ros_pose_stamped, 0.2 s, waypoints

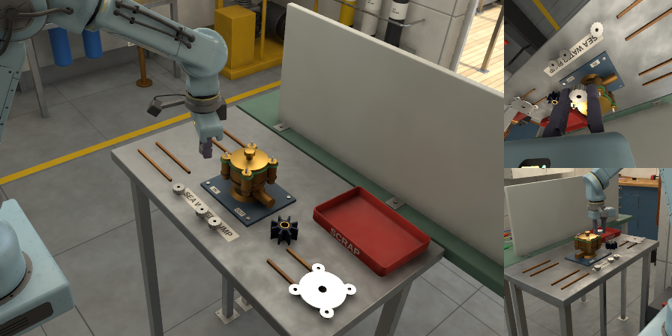R 497 -118 146, 1 0 -100, 38 92 0, 24. Base. Camera 31 -811 717, 52 61 -60, 78 -63 4
pose: {position: {x: 0.4968, y: -0.1176, z: 0.1457}, orientation: {x: 0.194, y: 0.981, z: 0.000, w: 0.004}}
gripper: {position: 0.0245}
base: {forward: 0.0000, left: 0.0000, turn_left: 0.000}

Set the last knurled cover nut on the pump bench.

pose: {position: {x: 0.4742, y: -0.1140, z: 0.1204}, orientation: {x: 0.557, y: 0.831, z: -0.001, w: 0.002}}
gripper: {position: 0.0149}
base: {forward: 0.0001, left: 0.0000, turn_left: 0.000}
